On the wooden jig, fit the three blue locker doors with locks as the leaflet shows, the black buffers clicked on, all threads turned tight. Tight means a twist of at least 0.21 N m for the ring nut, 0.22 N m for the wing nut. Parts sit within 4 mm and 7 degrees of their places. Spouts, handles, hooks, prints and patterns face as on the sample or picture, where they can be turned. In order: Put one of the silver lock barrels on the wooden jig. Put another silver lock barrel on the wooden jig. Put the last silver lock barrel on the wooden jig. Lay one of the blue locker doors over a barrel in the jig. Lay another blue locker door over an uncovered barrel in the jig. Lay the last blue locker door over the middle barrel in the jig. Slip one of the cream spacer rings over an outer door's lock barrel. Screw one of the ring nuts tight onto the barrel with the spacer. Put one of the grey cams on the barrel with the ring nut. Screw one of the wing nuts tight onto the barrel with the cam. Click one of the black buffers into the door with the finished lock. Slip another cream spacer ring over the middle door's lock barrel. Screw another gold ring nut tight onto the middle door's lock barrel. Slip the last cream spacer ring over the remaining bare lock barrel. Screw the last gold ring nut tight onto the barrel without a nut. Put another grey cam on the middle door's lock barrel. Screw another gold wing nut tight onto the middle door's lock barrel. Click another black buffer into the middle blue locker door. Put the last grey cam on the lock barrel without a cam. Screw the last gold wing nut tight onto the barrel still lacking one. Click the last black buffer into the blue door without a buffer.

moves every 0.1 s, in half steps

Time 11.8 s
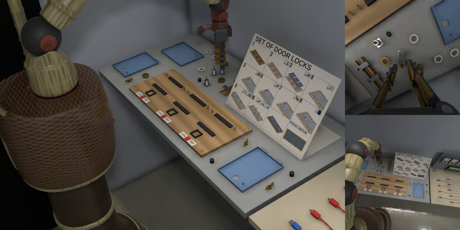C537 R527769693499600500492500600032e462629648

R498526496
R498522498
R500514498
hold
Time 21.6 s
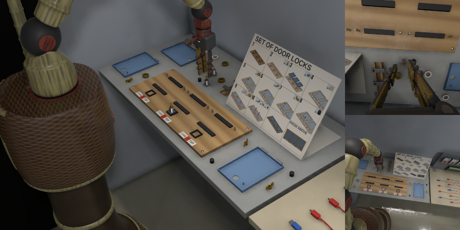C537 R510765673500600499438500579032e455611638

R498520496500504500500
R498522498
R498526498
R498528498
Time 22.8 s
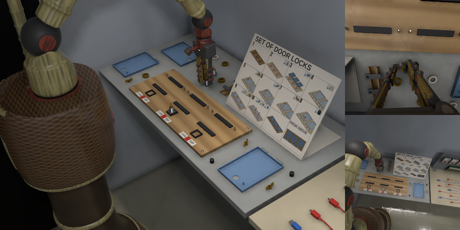C537 R509774673500600500440500580032e458618640

hold
hold
hold
hold
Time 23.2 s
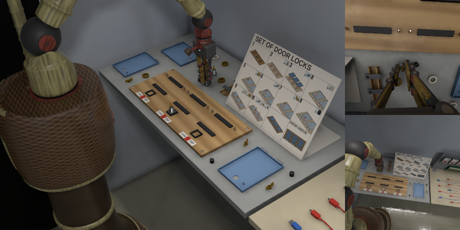C537 R509774672500600500440500580017e458618640

hold
hold
hold
hold
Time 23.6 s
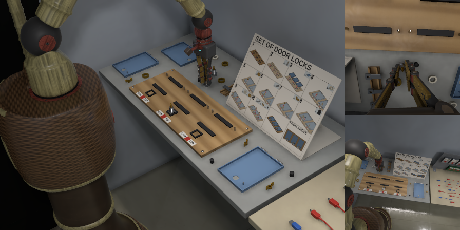C537 R509774672500600500440500580016e458618640

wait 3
R498494496
hold
hold
R498496498
hold
R498494498
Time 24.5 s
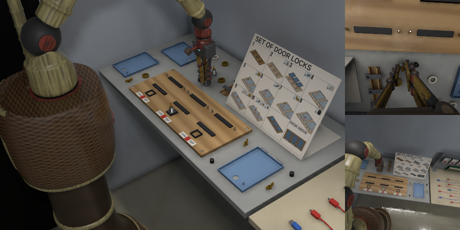C537 R509774672500600500440500580016e458618640

R498484498
R498470498
R492444497
R479424493500502500500
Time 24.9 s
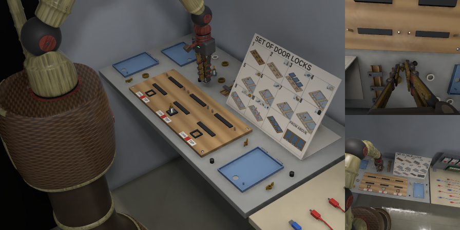C537 R509768672500600500440500580016e455613639

R455420487
R429432483498502502500
R408456481498504502500
R400476479500506502500
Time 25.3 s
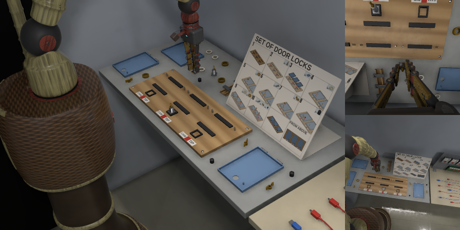C537 R496755670500600500441500581016e445599635

R396492477500506502500
R394496476500504502500
R394498476500504502500
R394500476500504502500
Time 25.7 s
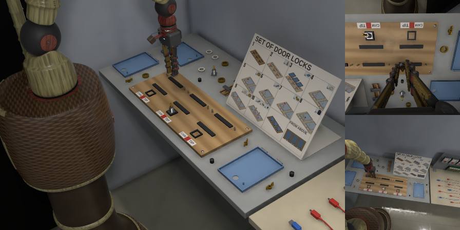C537 R474754665500600500444500583016e434592634

R396508477500506500500
R402520479
R420540482500504502500
R443552486
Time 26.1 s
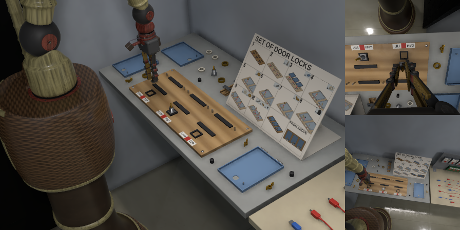C537 R454759661501600500447500585016e427591637

R469548490
R488532495
R496512496
hold
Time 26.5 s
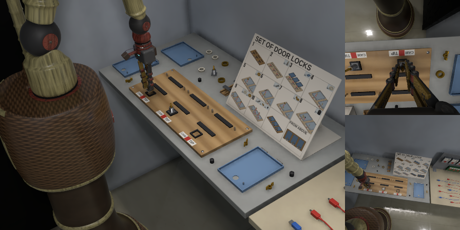C537 R450767660499600500448500585016e430597640

hold
hold
R502502498
R502508500
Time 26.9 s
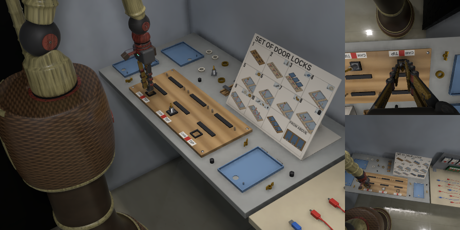C537 R450767660500600500447500585016e430597640

R502510498
R500508498
R498506498
R498506498
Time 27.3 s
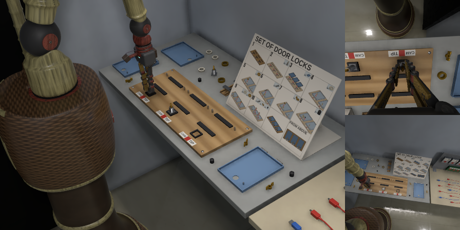C537 R450770660500600500448500585016e431599641

hold
R500500498
hold
hold
